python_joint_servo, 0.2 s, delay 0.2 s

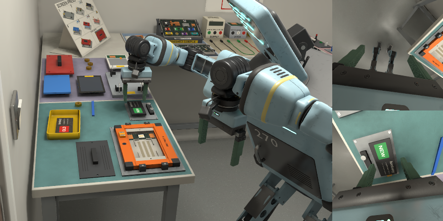R joints -35 71 85 118 91 -109 -58, 295 -558 65, 1 -1 -100, 92 -39 1, 65. L joints 148 19 -87 100 -64 97 -97, 431 34 193, 0 0 -100, 0 -100 0, 110. Torso joints 336. Base. Camera 1082 621 713, -56 -70 -44, -80 59 8
right.servo_j([-0.607, 1.237, 1.487, 2.067, 1.588, -1.895, -1.004])
right.gripper.move(0.065)
left.servo_j([2.580, 0.332, -1.515, 1.741, -1.112, 1.690, -1.692])
left.gripper.move(0.110)
torso.move(0.336)
base.move(0.000, 0.000, 0.000)

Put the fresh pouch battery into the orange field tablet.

right.servo_j([-0.611, 1.196, 1.471, 2.096, 1.575, -1.883, -1.020])
